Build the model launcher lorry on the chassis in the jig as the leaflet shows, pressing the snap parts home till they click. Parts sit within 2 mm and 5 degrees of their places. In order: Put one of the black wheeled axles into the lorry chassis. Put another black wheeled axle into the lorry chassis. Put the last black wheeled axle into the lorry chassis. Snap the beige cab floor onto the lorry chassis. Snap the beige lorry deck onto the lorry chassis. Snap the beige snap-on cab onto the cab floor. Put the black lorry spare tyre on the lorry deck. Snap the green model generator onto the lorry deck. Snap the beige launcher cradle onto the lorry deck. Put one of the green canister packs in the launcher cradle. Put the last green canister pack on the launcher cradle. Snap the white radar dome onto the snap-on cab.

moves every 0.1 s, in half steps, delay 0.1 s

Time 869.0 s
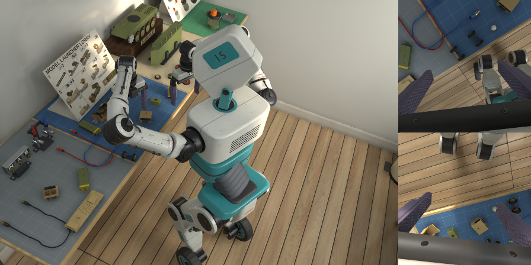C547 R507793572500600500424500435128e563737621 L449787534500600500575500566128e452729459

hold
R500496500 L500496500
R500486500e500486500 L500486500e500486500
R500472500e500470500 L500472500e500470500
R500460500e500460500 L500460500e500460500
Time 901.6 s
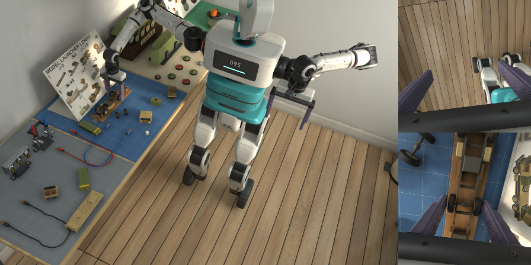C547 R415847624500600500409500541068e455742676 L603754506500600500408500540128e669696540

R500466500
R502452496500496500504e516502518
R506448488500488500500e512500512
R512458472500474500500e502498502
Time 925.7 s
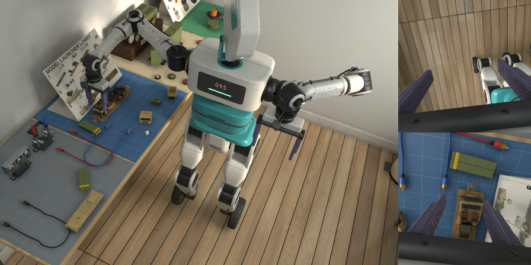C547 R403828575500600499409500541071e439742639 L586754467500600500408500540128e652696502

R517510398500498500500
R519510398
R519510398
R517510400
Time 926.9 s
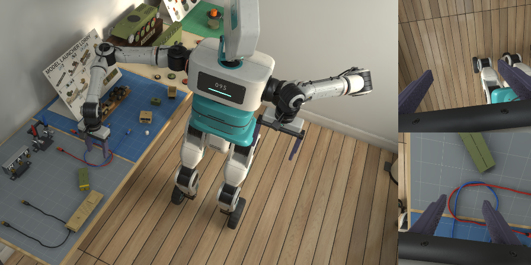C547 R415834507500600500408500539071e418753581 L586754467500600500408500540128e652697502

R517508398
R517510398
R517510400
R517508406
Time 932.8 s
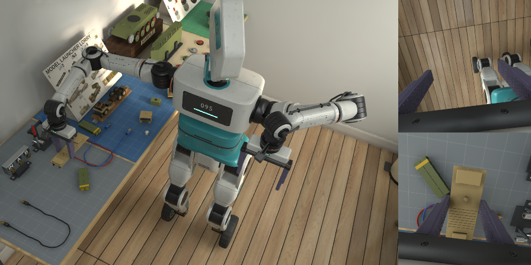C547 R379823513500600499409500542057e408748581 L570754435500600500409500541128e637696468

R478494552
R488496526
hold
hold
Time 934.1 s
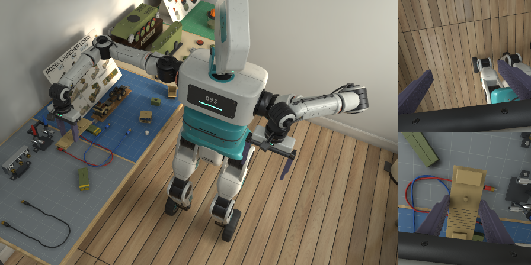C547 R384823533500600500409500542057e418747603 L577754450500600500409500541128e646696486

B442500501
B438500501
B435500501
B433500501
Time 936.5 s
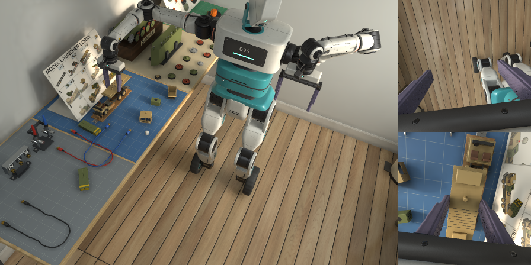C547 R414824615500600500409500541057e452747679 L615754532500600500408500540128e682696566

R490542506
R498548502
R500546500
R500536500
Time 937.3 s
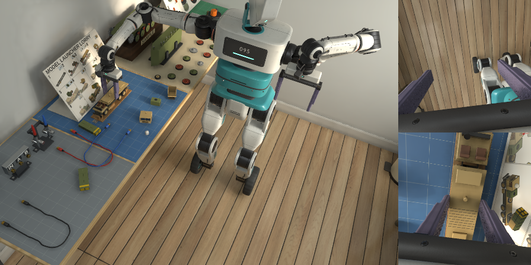C547 R411839617500600500409500541057e451749676 L615754532500600500408500540128e682696566

hold
hold
R500508500
R500516500
R500522500
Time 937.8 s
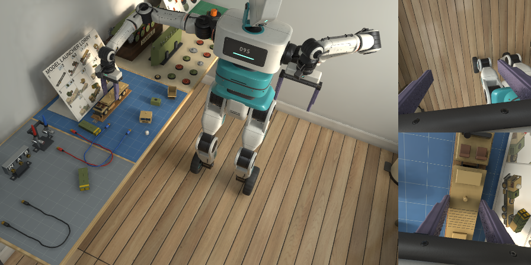C547 R411839617500600500409500541057e451749676 L616754532500600500408500540128e682696566

R500528500
R500528500
R500530500
hold
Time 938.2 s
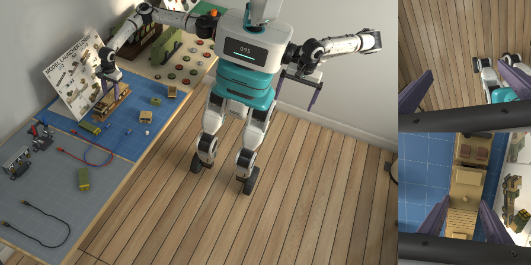C547 R411840616499600500409500541057e451749675 L616754532500600500408500540128e682696566

R500528500
R500520500
R500512500
R500508500
R500504500
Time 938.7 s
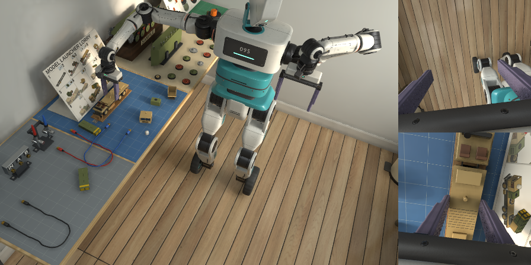C547 R411840616500600500409500541057e451749676 L615754532500600500408500540128e682696566

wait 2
R500500500
R500498500
R500496500
R500494500
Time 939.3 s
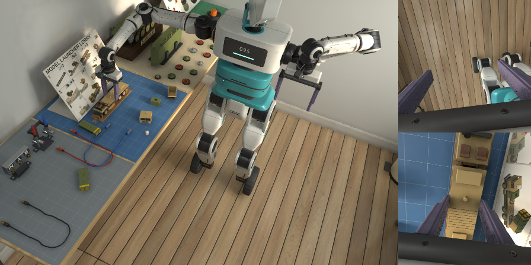C547 R411839616500600500409500541057e451749676 L615754532500600500408500540128e682696566

hold
hold
R500498500
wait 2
R500502500
R500504500500500500510
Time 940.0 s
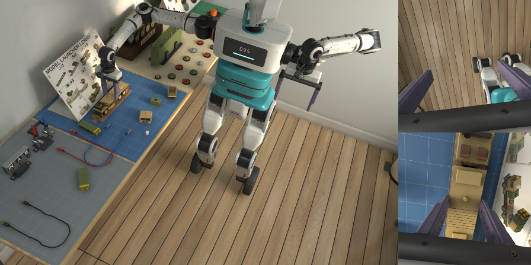C547 R411839616500600500409500541057e451749676 L615754532500600500408500540128e682696566

R500504500
hold
hold
hold
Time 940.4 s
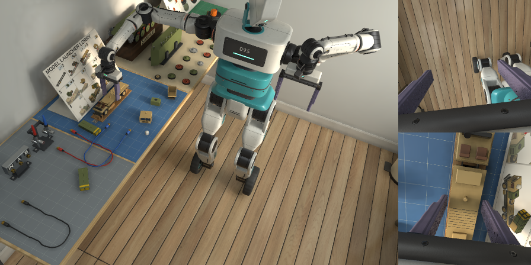C547 R411840616500600500409500541067e451749676 L615754532500600500408500540128e682696566

hold
R500498500
R500482500
R502464500
R508460496500498500500
R518466490500496500504
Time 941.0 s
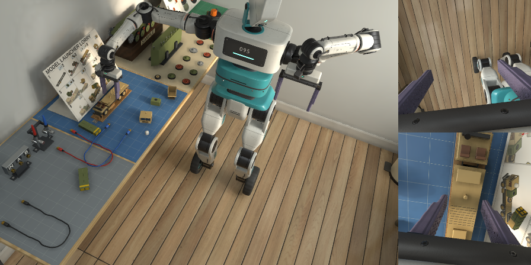C547 R412834616500600500409500541067e452748678 L615754532500600500408500540128e682696566

R542476478500490500500
R564484464500486500500
R578494455500482500500
R584502453500480498500
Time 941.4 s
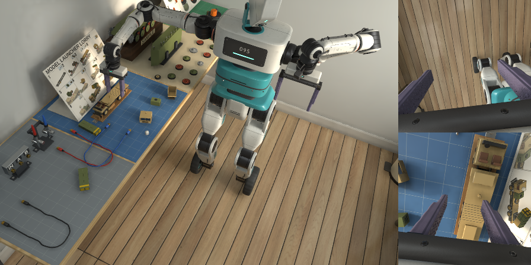C547 R425830609499600500405499531067e452748678 L615754532500600500408500540128e682696566

R586510453500480498500
R586514453500480498500
R586516453500480498500
R582516453500482500500
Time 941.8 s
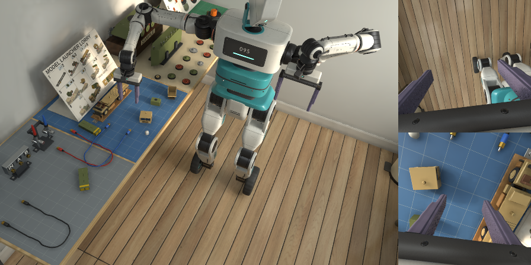C547 R444832599500600500401500516071e450750672 L615754532500600500408500540128e682696566

R572514460500484500500e488506458
R558514468500486498500e492502462
R540514478500492498500e496508474
R524516488500496498500
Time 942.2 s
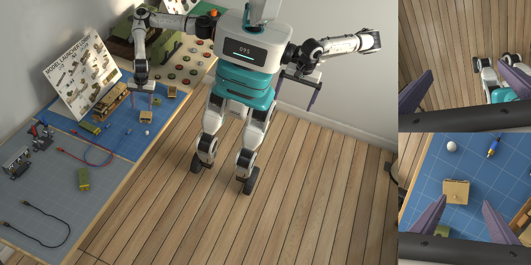C547 R456835592500600500400500506071e448752664 L615754532500600500408500540128e682696566

R510510494
hold
hold
R502516502500496500500
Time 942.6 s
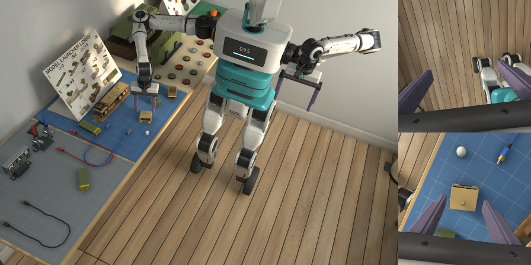C547 R458837590500600500400500505071e448752663 L615754532500600500408500540128e682696566

R504534502
R502542502500498500500
R500542500
R500534500
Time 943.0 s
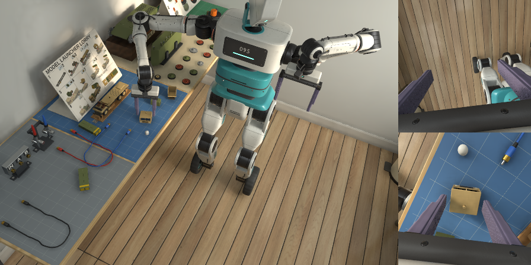C547 R459845591500600500400500503071e448755661 L615754532500600500408500540128e682696566

R500524500
R500512500
hold
hold
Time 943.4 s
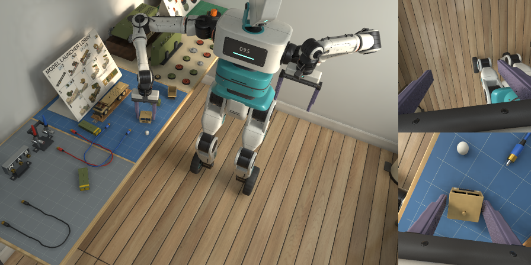C547 R459849591500600500400500503071e448756661 L615754532500600500408500540128e682696566

R500498500500500500484
hold
hold
hold
hold
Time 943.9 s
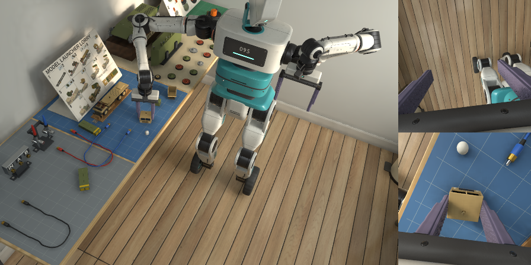C547 R459848591500600500400500503057e448755661 L615754532500600500408500540128e682696566

hold
R500500500500500500496
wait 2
R500476500500500500490
R498450500
R486434502500502500500
R466430502500506500500
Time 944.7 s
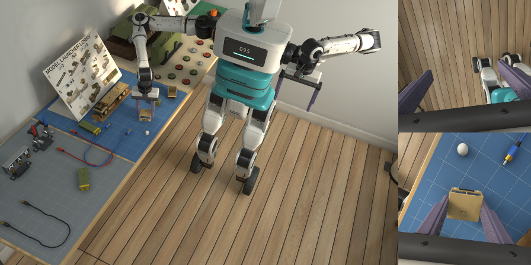C547 R457839591500600500400500504057e448753663 L615754532500600500408500540128e682696566

R436444502500512500500
R412462505500518500500
R400472505500520500500
R396474505502520500500
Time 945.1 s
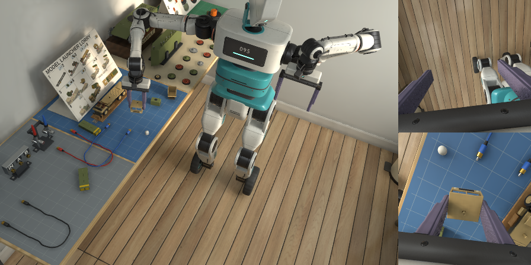C547 R440829592501600499401501516057e449751666 L615754532500600500408500540128e682696566

R396474505502520502500
R396476505500520502500
R396484505500520502500e496496474
R398492505500520502500e496498462
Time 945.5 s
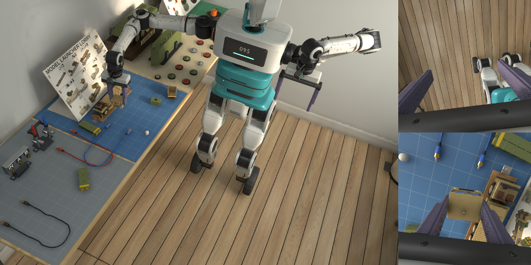C547 R417824593502600500405502531057e448751661 L615754532500600500408500540128e682696566

R414498503500516504500e496500462
R436508504500512504500
R458516502500508504500
R478520500500504502500
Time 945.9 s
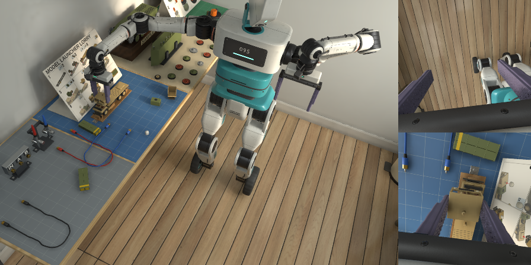C547 R403825594501600500408501540057e447751653 L615754532500600500408500540128e682696566

R492514500
hold
R500500500
hold
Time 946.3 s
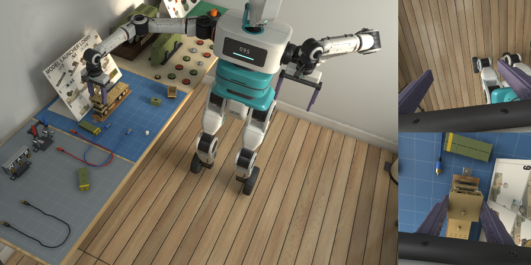C547 R401827594500600500409500541057e447752653 L615754532500600500408500540128e682696566

R500502498
R500510498
R500518500502502500500
R500520500
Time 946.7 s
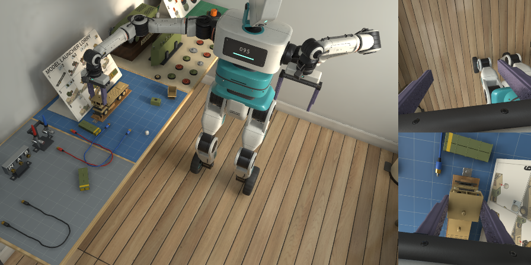C547 R401830594500600500409500542057e447752652 L615754532500600500408500540128e682696566

R500518500
R500516500
R500516500
R500516500
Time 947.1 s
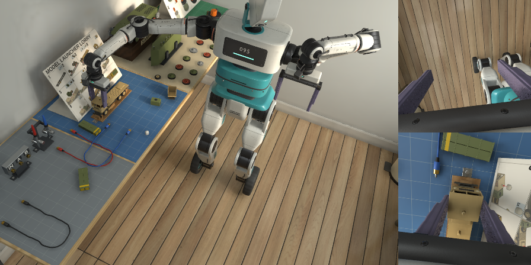C547 R401834594500600501409500542057e447754651 L615754532500600500408500540128e682696566

R500514500
R500508500
hold
R500502500
hold
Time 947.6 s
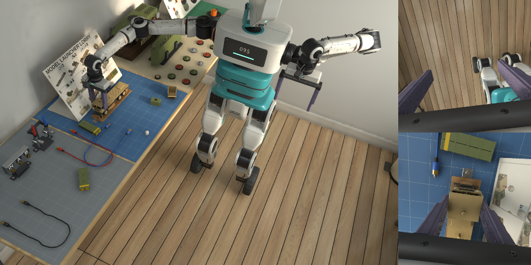C547 R401835594500600500409500542057e448754651 L615754532500600500408500540128e682696566

hold
R500508500
R500516500
R500522500
R500528500
R500530500
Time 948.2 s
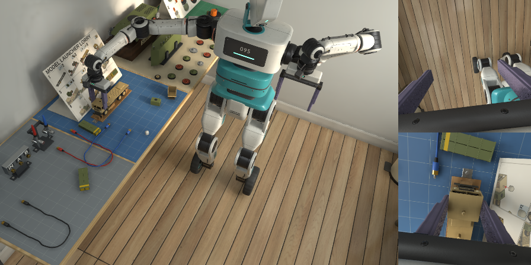C547 R401835593500600500409500542057e448755650 L616754532500600500408500540128e682696566

hold
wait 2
R500520500
R500512500
R500508500
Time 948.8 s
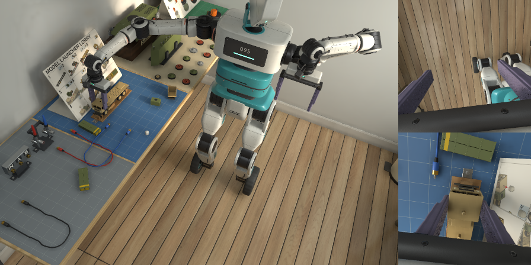C547 R401835593500600500409500542057e448755650 L615754532500600500408500540128e682696566

R500504500
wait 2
R500500500
R500498500
R500496500
R500494500
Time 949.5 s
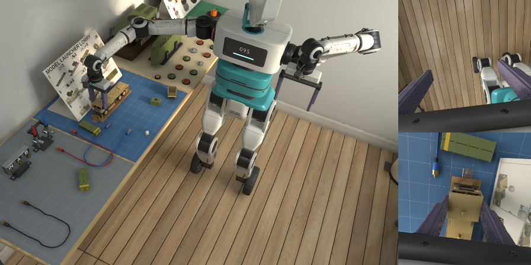C547 R401835593500600500409500542057e448754651 L615754532500600500408500540128e682696566

hold
hold
hold
R500502500
R500504500500500500510
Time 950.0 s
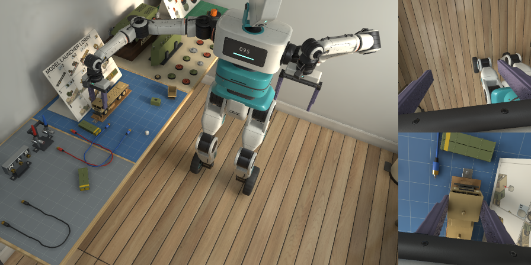C547 R401835594500600500409500542057e448754651 L615754532500600500408500540128e682696566

hold
hold
hold
R500498500
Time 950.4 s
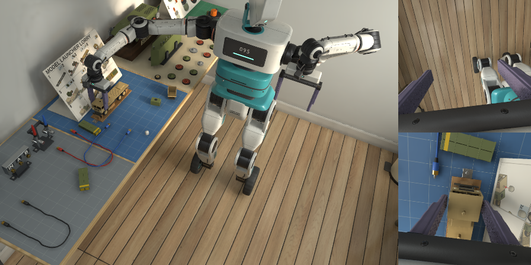C547 R401835593500600500409500542067e448754651 L615754532500600500408500540128e682696566

R500480500
R502460502500500500482
R508448506
R518448510500498500500
